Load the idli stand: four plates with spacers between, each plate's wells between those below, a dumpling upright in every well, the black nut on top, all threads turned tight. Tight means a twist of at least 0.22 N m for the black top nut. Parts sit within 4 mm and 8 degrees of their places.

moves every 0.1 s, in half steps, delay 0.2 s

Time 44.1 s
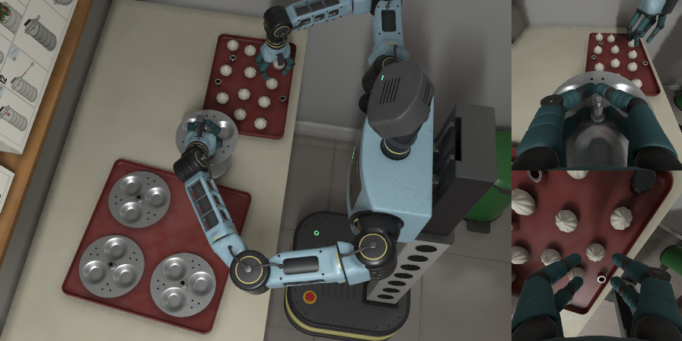C564 R521885526500600500595500532039t519472631i519527631m481527631r481472631e596821542 L473868462511557581599500487000t519505630i519492630m481485631r481519631e506835350

L503604498
L503586498
L503566498
L502540499
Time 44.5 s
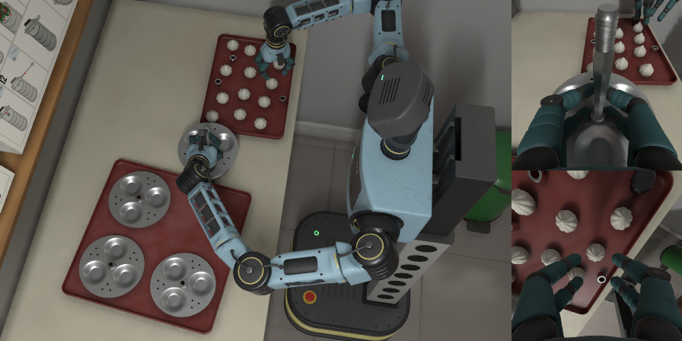C564 R521885526500600500595500532039t519472631i519527631m481527631r481472631e596821542 L473885461510557581599500487000t519505630i519492630m481485631r481519631e508844352

hold
hold
hold
hold
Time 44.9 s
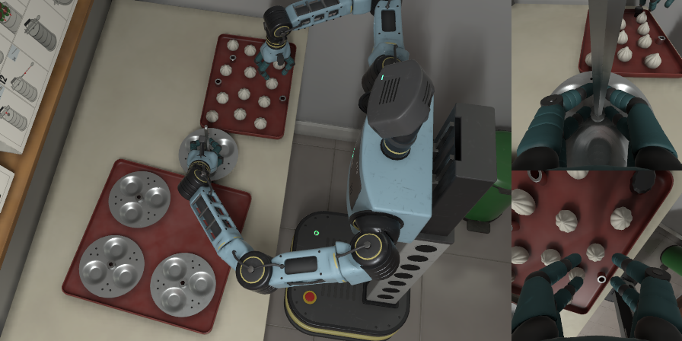C564 R521885526500600500595500532039t519472631i519527631m481527631r481472631e596821542 L473892462510557581599500487000t519505630i519492630m481485631r481518631e510848354

L501502497t500499499i500503499
Lt500503500i500499500m500501499r500497499
Lt500512501i500491501m500496500r500501500
Lt500516501i500486501m500493500r500504500
Lm500493501r500504500
L502502496t500507500i500492500m500494501r500504500
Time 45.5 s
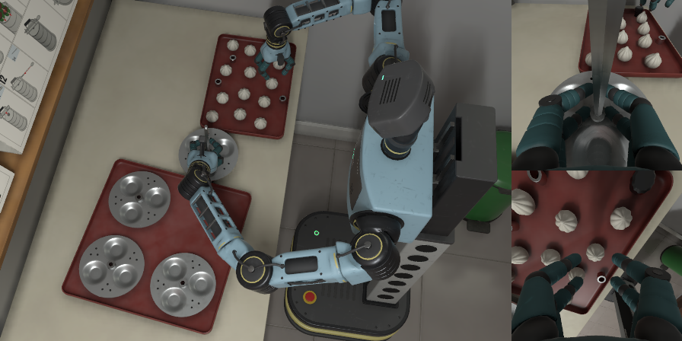C564 R521885526500600500595500532039t519472631i519527631m481527631r481472631e595821542 L473892462510557581599500488008t519512631i519488631m481483630r481519631e510848354

Lm500495501r500504501
Lm500498500r500504501
Lm500501500
R497498495500506500500 L501498495m500501500r500505501
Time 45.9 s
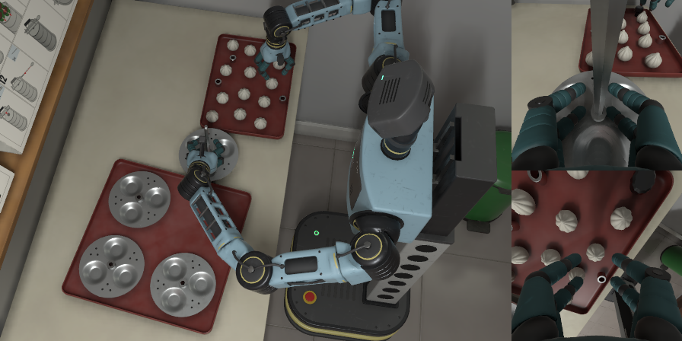C564 R521885526500600500595500532039t519472631i519527631m481527631r481472631e595821542 L473892461510557581599500488028t519522631i519478631m481476631r481521631e510848354

R480502482503526501500 L500478481
R456506466503554501500 L498454462r500505501
R429510445504584500500 L492430430500498500500r500502500
R411512430504604500500 L489422401500494500500r500499500e498458405
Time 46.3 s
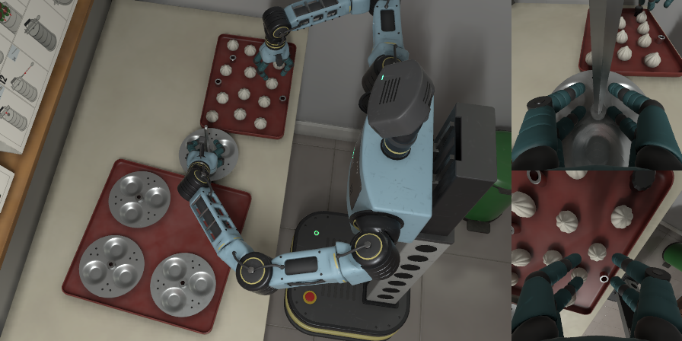C564 R520885526500600500596500528039t519472631i519527631m481527631r481472631e595821542 L473892461510558581599500488029t519522631i519477631m481477631r481523631e510848353

R399512423506618499500 L483442372497486499500r500498500e513460382
R397514420506622499500 L482470352497476499500e527466371
R396514421506626499500 L481496341495468499500
R396514421506626499500e362492446 L480510336495464499500
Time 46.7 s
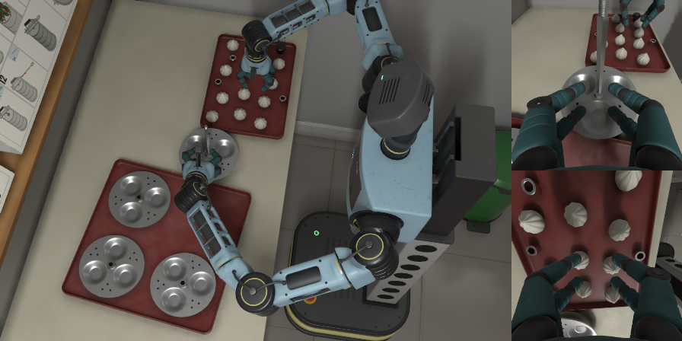C564 R508887517502600503598499479039t519472631i519527631m481527631r481472631e577817541 L471881448507558581600500491029t519522631i519477631m481477631r481524631e510842340

R397514422506624499500e370494436 L479516335493464500500
R400514425505620497500 L479518335493464500500
R414512435503604498500 L479518335492462498500
R431510448502584499500 L479518335493462497500
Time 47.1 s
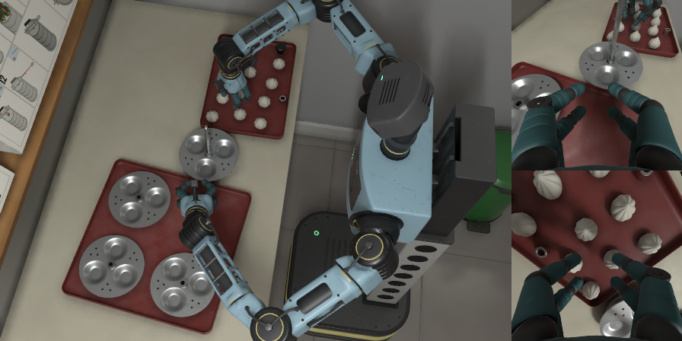C564 R489890503507600503556499417039t519472631i519527631m481527631r481472631e555816534 L467882420490561579599500512029t519522631i519477631m481477631r481523631e518838319

R457504468500552500500 L479518335493462497500
R481502484501528502500 L479518335493462497500
L480518339492462498500
L480516348493464497500
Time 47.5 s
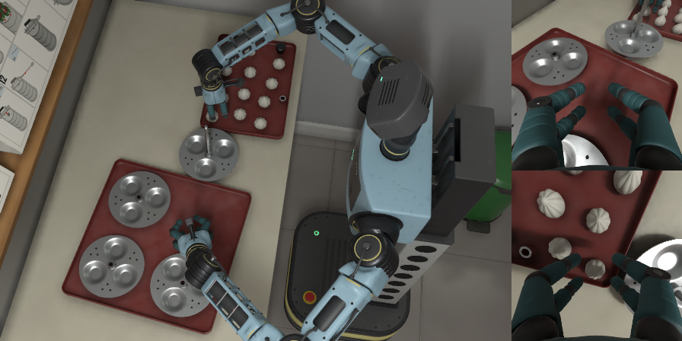C564 R479891495509600501515500401039t519472631i519527631m481527631r481472631e542817524 L463885393475563573595500532029t519522631i519477631m481477631r481523631e531834304

L483514372493470497500
L486510401496476498500
L491506440
hold
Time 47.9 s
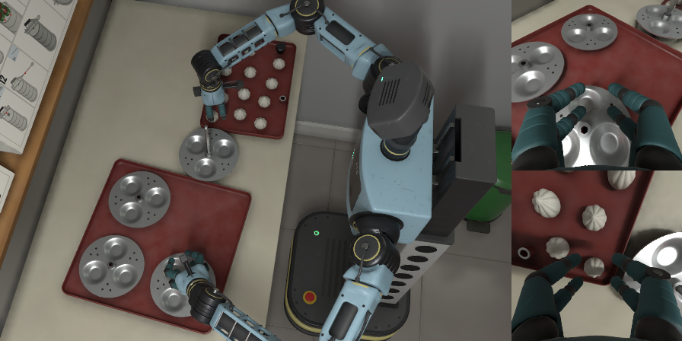C564 R478891494509600501513500401039t519472631i519527631m481527631r481472631e541817524 L460887372464566566588500548029t519522631i519477631m481477631r481523631e542830296

hold
hold
hold
L503500501
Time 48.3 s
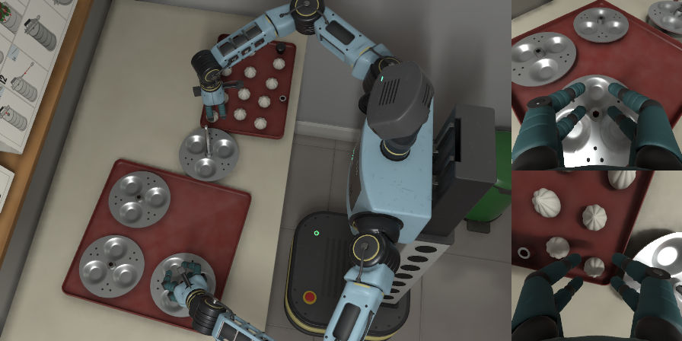C564 R478891494509600501513500401039t519472631i519527631m481527631r481472631e541817524 L459888364461567563585500553029t519522631i519477631m481477631r481523631e545829294

hold
R501498502
L504500502
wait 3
R503502501
R505518504
R505536509t500505500i500495500m500495500r500505500
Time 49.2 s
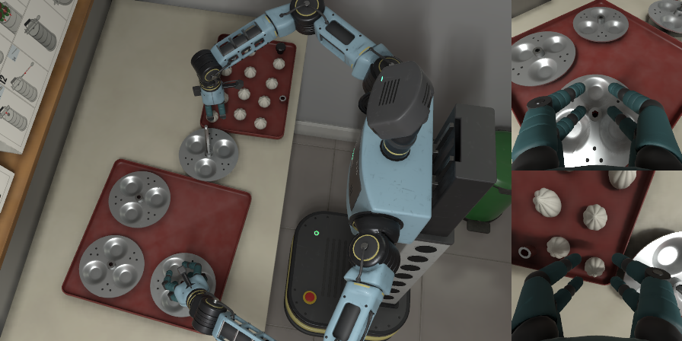C564 R478891494509600501513500401039t519472631i519527631m481527631r481472631e541817524 L459889365461567563585500553029t519522631i519477631m481477631r481523631e545829294

R505548509
R504550507t500505500i500495500m500495500r500505500
R502536503t500505500i500495500m500495500r500505500
R503520501t500505500i500495500m500495500r500505500
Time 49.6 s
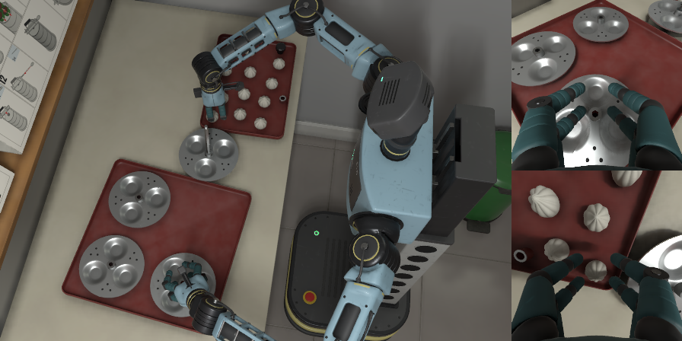C564 R478894495509600501513500401034t519475631i519525631m481525631r481474631e541819524 L459889365461567563585500553029t519522631i519477631m481477631r481523631e545829294

Rt500505500i500495500m500499500r500501500
Rt500505500i500495500
Rt500505500i500495500
Rt500505500i500495500
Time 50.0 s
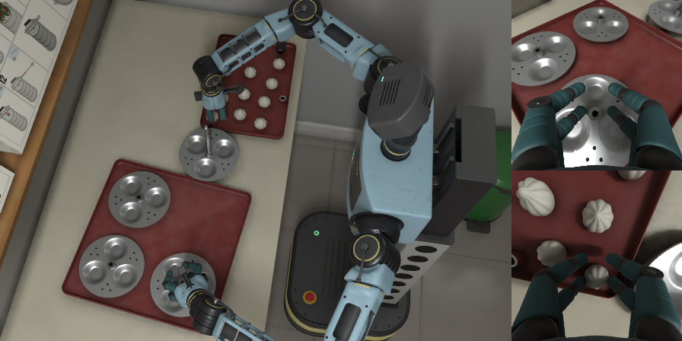C564 R478899495508600502513500401021t519482631i519519631m481522631r481477632e541820523 L459889364461567563585500553029t519522631i519477631m481477631r481523631e545829294

Rt500505500i500495500m500499500
Rt500505500i500495500
Rt500505500i500495500
Rt500505500i500495500
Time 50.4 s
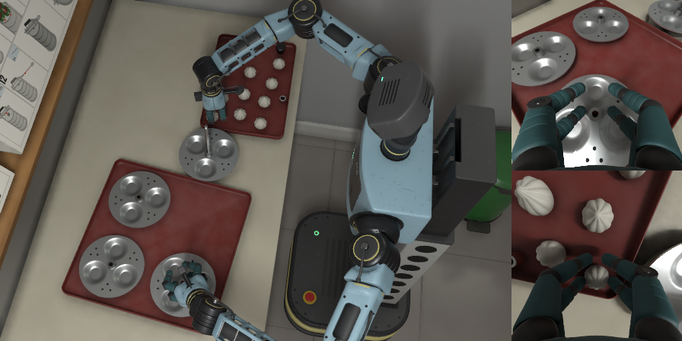C564 R478900495508600501513500401009t519488631i519513631m481523631r481477632e541821523 L459889365461567563585500553029t519522631i519477631m481477631r481523631e545829294

Rt500505500i500495500
Ri500495500
Rt500502498i500496498m500494498r500506498
Rt500502498r500507498
